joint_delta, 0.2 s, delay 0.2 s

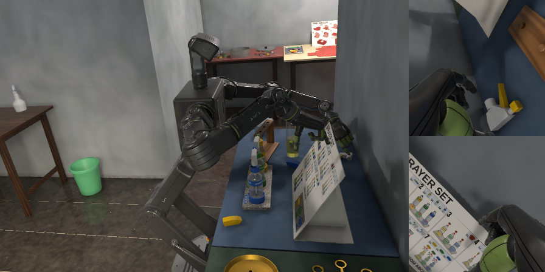R joints 119 77 -96 122 83 -69 36, 449 -289 1107, 10 3 -99, 97 21 11, 64, tips 15 -7 124, 15 100 125, 6 43 74, -10 40 66, -22 39 59. L joints 72 35 -84 60 119 -42 -95, 651 166 850, 49 -6 -87, 0 100 -7, 48, tips 15 -4 124, 15 -89 125, 6 -44 75, -10 -40 66, -21 -39 60. Torso joints 406. Base. Camera 341 -1356 1642, -22 89 -41, 98 18 -11

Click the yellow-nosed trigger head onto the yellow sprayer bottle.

R500500500500500500500501t501499500i500500500m500500500r500501499l500500500 L460464530432510500435499t500500500i500500500m500500500r500500500l500500500 B500500500
